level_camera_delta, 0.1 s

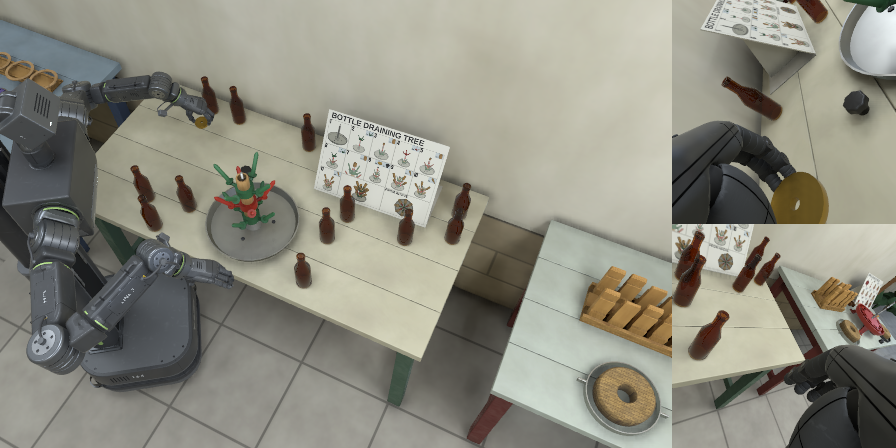R -345 1378 718, 0 100 0, 99 0 16, 81, tips 13 -10 103, 18 89 104, 3 90 105, -11 90 102, -24 88 86. L -492 1555 1438, 2 99 14, -100 1 7, 39, tips 12 -12 104, 20 -63 105, 5 -62 105, -9 -36 47, -18 -35 43. Base. Camera 1727, -1 84 54, 100 1 0

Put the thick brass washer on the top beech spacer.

R500500500500500500500 L541472431499514504485t501481497i499507499m500509497r500500500l501501500 B500500500
